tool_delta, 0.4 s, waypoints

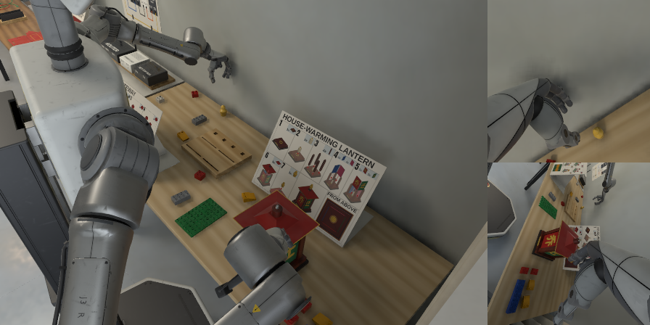R 95 697 436, 52 85 -4, -17 15 97, 104, tips 9 -10 133, 25 112 135, 7 113 135, -11 113 131. L -97 832 1487, 2 100 2, -76 3 -65, 50, tips 13 -16 134, 25 -86 135, 6 -79 135, -11 -43 71. Base. Camera 1031, 1 67 74, 100 -1 0

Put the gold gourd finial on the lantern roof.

R499501501500500500500t500500500i500500500 L504498603497500500510t499500500m500479499r500500500
